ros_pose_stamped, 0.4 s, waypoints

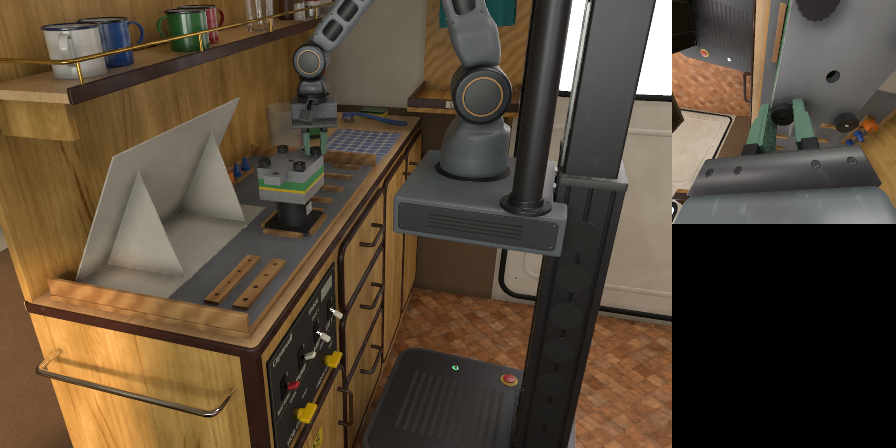R 391 79 977, 1 -1 -100, 90 44 0, 24. Base. Camera -80 1121 1341, 34 -83 -44, -93 -37 -2
pose: {position: {x: 0.3915, y: 0.0793, z: 0.9768}, orientation: {x: 0.527, y: 0.850, z: -0.001, w: 0.005}}
gripper: {position: 0.0237}
base: {forward: 0.0000, left: 0.0000, turn_left: 0.000}

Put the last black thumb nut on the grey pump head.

pose: {position: {x: 0.3862, y: 0.0788, z: 0.9757}, orientation: {x: 0.843, y: 0.537, z: -0.009, w: 0.004}}
gripper: {position: 0.0176}
